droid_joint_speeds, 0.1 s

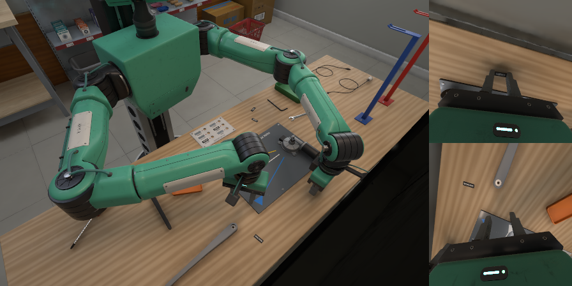R joints 96 33 -89 92 -86 95 -59, 629 -152 69, 1 -2 -100, -89 -46 0, 42. L joints 92 7 -92 48 -87 90 -143, 769 55 23, 0 0 -100, -6 -100 0, 27. Torso joints 505. Base. Camera 798 -430 694, -45 46 -77, 72 69 -2

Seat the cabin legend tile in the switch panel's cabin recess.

[-0.09, -0.26, -0.01, -1.07, -0.05, -0.06, 0.23, 0.62, 0.20, 0.37, 0.07, 1.10, 0.11, 0.15, 2.13, 0.81, -0.001, 0.000, 0.000, 0.00]
